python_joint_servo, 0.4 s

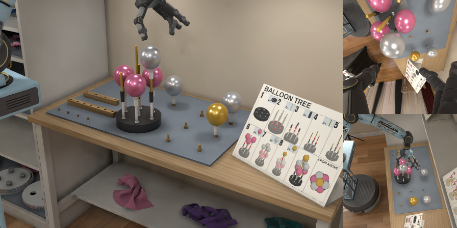R joints -15 33 -18 92 -17 63 20, 738 -87 426, -9 -42 -90, 98 -21 0, 105, tips 0 -65 176, 30 125 157, 0 63 178, -30 124 157. Torso joints 611. Camera -535 -1323 910, 67 61 -43, 68 -74 0
arm.servo_j([-0.263, 0.570, -0.314, 1.605, -0.298, 1.104, 0.353])
arm.gripper.move(0.105)
arm.move_thumb(0.000, -0.065, 0.176)
arm.move_index(0.030, 0.125, 0.157)
arm.move_middle(0.000, 0.063, 0.178)
arm.move_ring(-0.030, 0.124, 0.157)
torso.move(0.611)

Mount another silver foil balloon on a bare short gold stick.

arm.servo_j([-0.137, 0.660, -0.266, 1.511, -0.344, 0.967, 0.074])
arm.move_index(0.030, 0.124, 0.157)
